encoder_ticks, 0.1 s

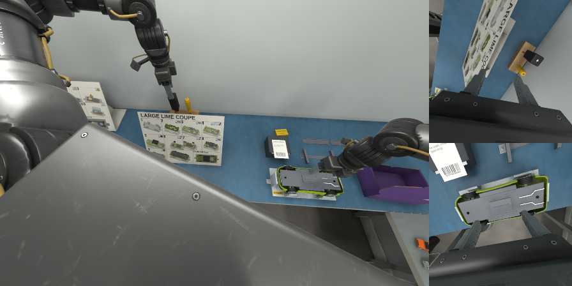R joints 94 38 -125 103 -58 -4 -49, 490 -303 1016, 0 0 -100, 37 -93 0, 88. L joints 120 56 -125 111 -76 12 89, 466 420 1191, 1 0 -100, 79 61 1, 62. Torso joints 938. Base. Camera 109 29 1616, 44 22 -87, 45 -89 0
3117,2475,627,3218,1393,2008,1495,88,3416,2687,629,3316,1188,2180,3064,62,938,0,0,2048

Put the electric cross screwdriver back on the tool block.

3117,2475,628,3218,1394,2008,1495,88,3449,2682,654,3409,1169,2204,2984,62,938,0,0,2048
